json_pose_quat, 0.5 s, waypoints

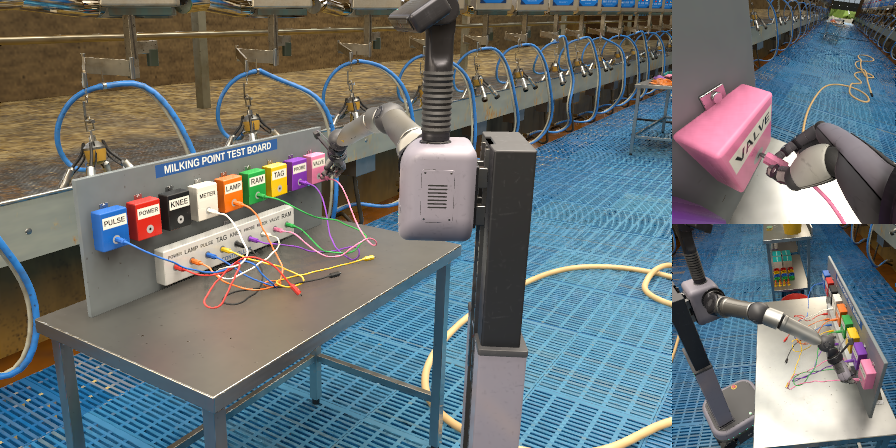R 384 -760 1002, 59 -19 -78, -53 -82 -21, 2, tips 12 30 105, 13 52 106, 5 38 52, -9 36 46. Base. Camera 120 1473 1530, 10 -95 -30, -99 -10 0
{"arm": {"position": [0.384, -0.760, 1.002], "rotation": [0.006, -0.895, 0.301, -0.329], "gripper": 0.002, "thumb": [0.012, 0.030, 0.105], "index": [0.013, 0.052, 0.106], "middle": [0.005, 0.038, 0.052], "ring": [-0.009, 0.036, 0.046]}, "base": [0.000, 0.000, 0.000]}

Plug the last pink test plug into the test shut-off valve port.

{"arm": {"position": [0.387, -0.761, 1.002], "rotation": [0.006, -0.895, 0.299, -0.331], "gripper": 0.000, "thumb": [0.016, 0.055, 0.093], "index": [0.019, 0.024, 0.093], "middle": [0.005, 0.038, 0.053]}}
